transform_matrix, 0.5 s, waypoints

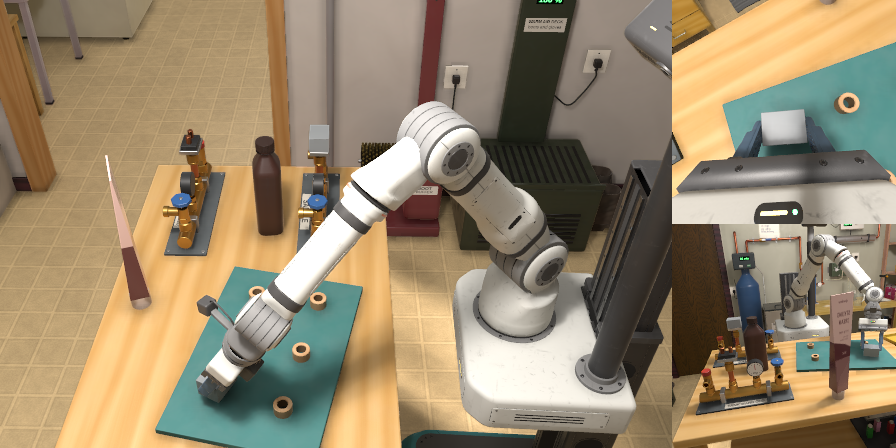R 616 237 60, 45 -21 -87, -42 -91 0, 57. Base. Camera 371 989 1035, 4 -77 -64, -100 -6 0
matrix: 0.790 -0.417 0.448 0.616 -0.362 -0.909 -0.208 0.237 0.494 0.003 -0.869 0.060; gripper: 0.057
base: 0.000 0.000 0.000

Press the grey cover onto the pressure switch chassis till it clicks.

matrix: 0.816 -0.346 0.463 0.639 -0.300 -0.938 -0.172 0.151 0.494 0.001 -0.870 0.117; gripper: 0.048
